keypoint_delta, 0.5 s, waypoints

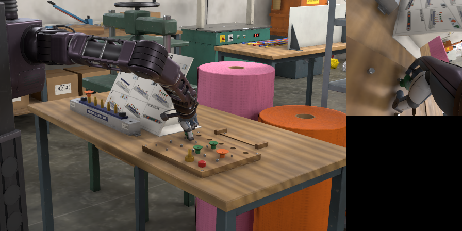R 55 530 1604, 29 96 5, -17 0 99, 25, tips 14 13 91, 13 65 91, 5 37 62, -8 34 55, -18 33 50. Base. Camera 550, 0 27 96, 100 0 0

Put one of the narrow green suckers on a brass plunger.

R500500501499501505502501491t500505500i500495500m500500500r500499499l500500500 B500500499
